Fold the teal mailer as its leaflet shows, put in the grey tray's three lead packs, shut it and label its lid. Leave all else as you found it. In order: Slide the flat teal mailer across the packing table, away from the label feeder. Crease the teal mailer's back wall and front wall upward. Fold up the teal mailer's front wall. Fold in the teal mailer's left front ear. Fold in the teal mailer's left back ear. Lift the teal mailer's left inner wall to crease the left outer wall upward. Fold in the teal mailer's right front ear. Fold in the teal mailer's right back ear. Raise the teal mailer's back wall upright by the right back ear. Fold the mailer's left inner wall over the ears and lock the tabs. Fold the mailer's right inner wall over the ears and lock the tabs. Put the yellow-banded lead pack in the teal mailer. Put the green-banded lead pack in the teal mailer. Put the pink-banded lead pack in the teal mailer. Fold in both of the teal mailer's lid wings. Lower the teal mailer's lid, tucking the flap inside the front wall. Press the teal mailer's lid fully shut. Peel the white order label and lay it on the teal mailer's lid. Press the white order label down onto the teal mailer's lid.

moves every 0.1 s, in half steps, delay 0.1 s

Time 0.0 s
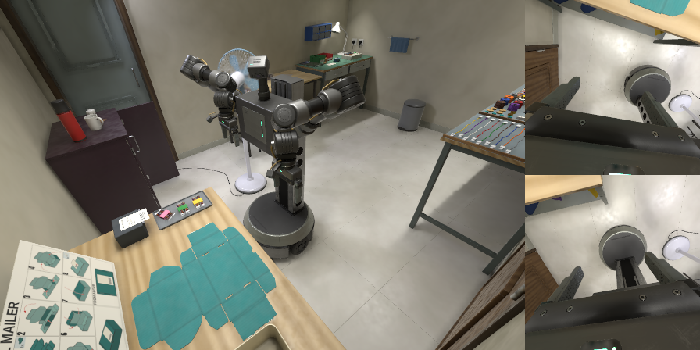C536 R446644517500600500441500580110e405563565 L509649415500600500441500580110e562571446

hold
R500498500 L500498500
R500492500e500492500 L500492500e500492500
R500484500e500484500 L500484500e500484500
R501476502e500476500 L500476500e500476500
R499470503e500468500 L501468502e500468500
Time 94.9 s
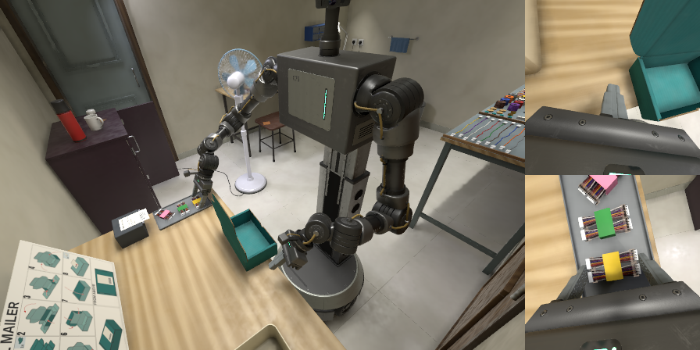C536 R400695461459587472444500583088e449629544 L490678358431572489485500599000e594655387

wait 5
R500498500
hold
R500494500
R500476500
R500454500
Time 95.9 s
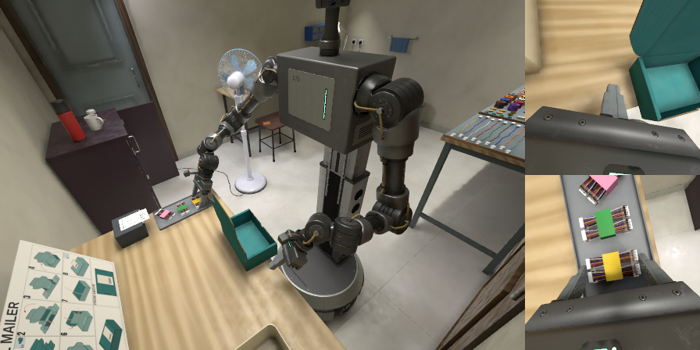C536 R400694461459587472445500583087e449629544 L490678359431572489485500599000e594655387

R500440500
R500444500
R498462501
hold
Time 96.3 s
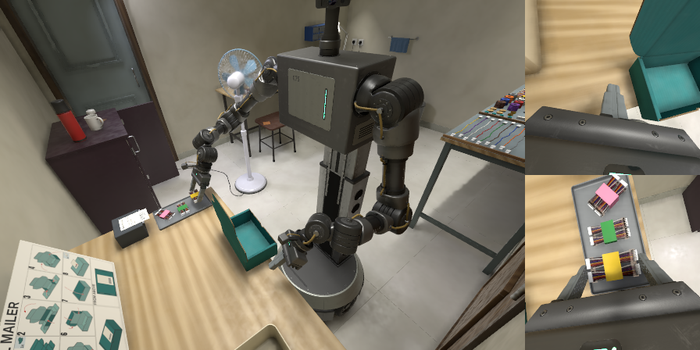C536 R400684461458587472444500583087e446627543 L490678359431572489485500599000e594655387

R500498500
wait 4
R502498499
hold
hold
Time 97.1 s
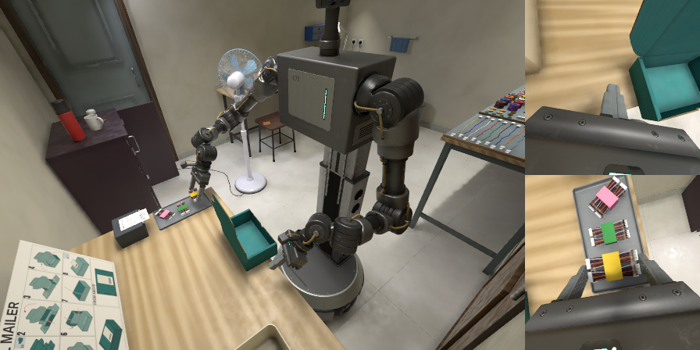C536 R400683462459587472444500583087e445626543 L490678359431572489485500599000e594655387

hold
R519464478495496496500
R541430457490490495500
R567420442482480495500
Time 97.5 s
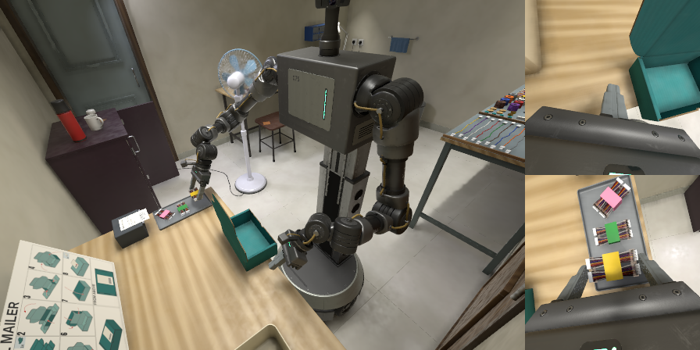C536 R402679459460587470443503582087e445626542 L490678359431572489485500599000e594655387

R586444442478474495500
R597468447473470496500
R601484449472468497500
R603494450471468500500e560534537
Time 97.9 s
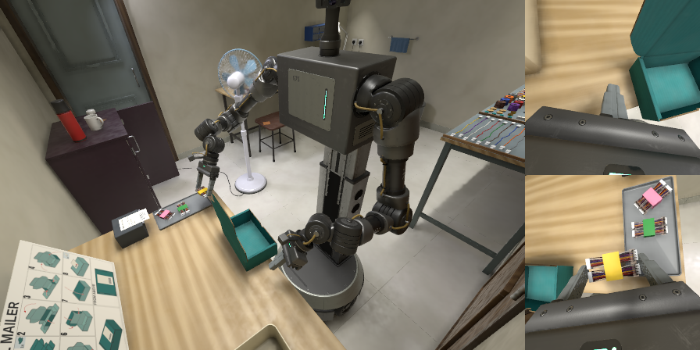C536 R419669448469582452430515570087e445626542 L490678358431572489485500599000e594655387

R606496446471468502500e569542529
R606496439474474505500e569550508
R600498430480480506500e567558478
R588500419489488505500e556560443
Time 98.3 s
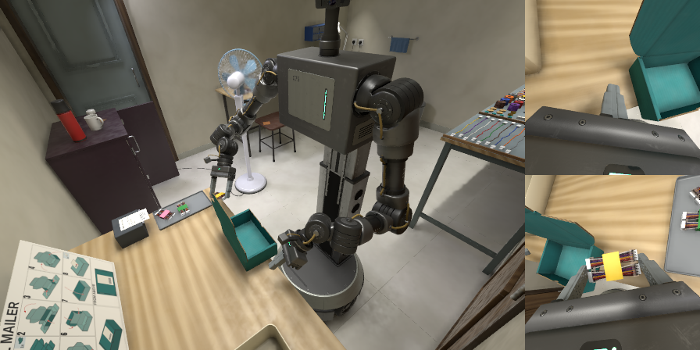C536 R439668437479571433418525552087e457634546 L490678359431572489485500599000e594655386

R576504408498496504500e549560414
R568506399505504504500e547556389
R562506398510508508500e554552381
R554510403514514507500e538536390
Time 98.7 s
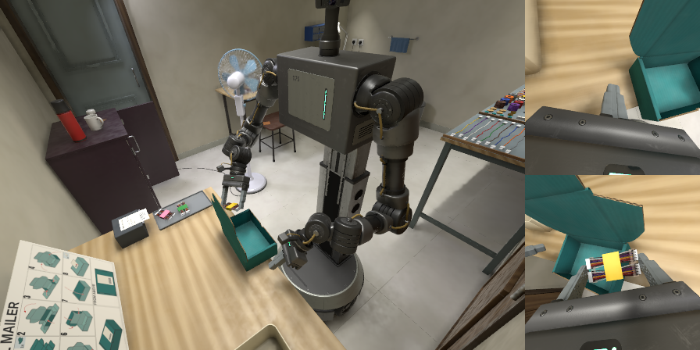C536 R453669419478570432416523550087e467646531 L490678359431572489485500599000e594655386

R548516409518518505500e485504396
R533528429521524503500e442478399
R511540450523530502500
R495548467523534499500
